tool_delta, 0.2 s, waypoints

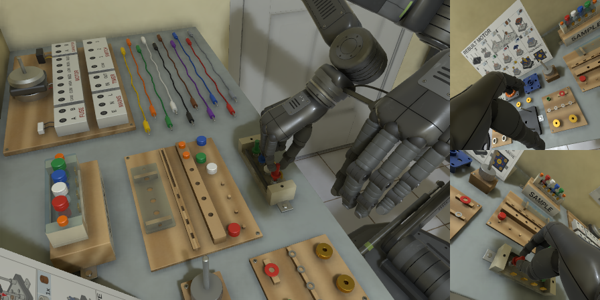R 104 451 459, -7 100 -2, -95 -7 -30, 0, tips 15 37 125, 16 56 125, 7 44 65, -10 42 57, -22 42 52. L 179 277 275, 0 100 0, 86 0 51, 96, tips 15 12 123, 21 -106 124, 4 -106 125, -13 -107 122, -28 -104 102. Camera 517, 1 67 74, 100 -2 0

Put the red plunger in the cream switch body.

R500499506t502509497i501493498m500500500r500500500l500500500 L500500500500500500500
